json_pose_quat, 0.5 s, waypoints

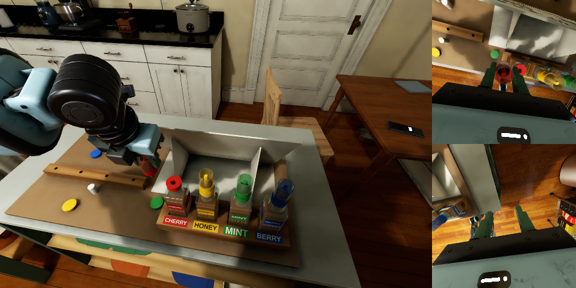R 360 -442 321, 0 0 -100, -17 -98 0, 49. L 433 150 254, 26 -4 -97, -17 -99 -1, 33. Base. Head -1 45. Camera 165 -1 574, 71 -1 -71, -2 -100 0
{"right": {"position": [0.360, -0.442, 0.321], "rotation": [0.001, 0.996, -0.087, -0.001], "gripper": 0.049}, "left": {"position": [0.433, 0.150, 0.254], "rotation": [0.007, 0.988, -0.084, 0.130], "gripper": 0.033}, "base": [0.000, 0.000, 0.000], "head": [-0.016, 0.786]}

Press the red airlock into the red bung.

{"left": {"position": [0.418, 0.100, 0.267], "rotation": [0.009, 0.988, -0.085, 0.130], "gripper": 0.019}}
